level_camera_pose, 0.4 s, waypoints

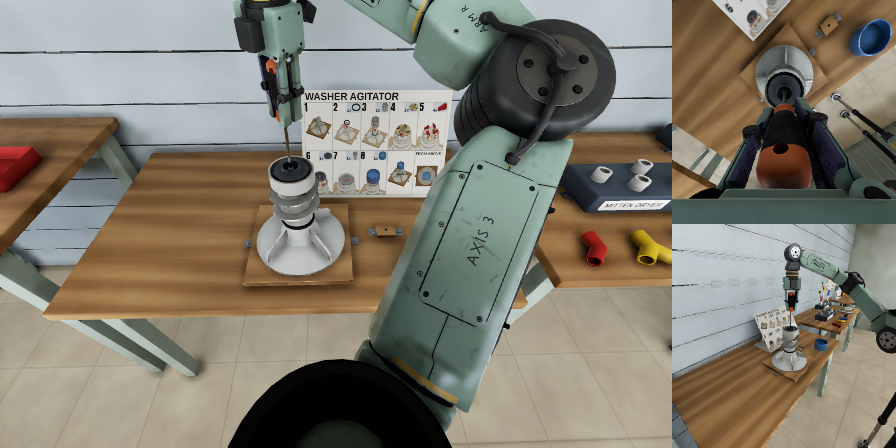R -92 236 469, 0 100 0, 76 0 -64, 29. Base. Head 2 49. Camera 608, 0 75 66, 100 0 0
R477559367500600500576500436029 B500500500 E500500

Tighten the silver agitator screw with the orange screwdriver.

R477560367500600500490500400000 B500499500 E504500
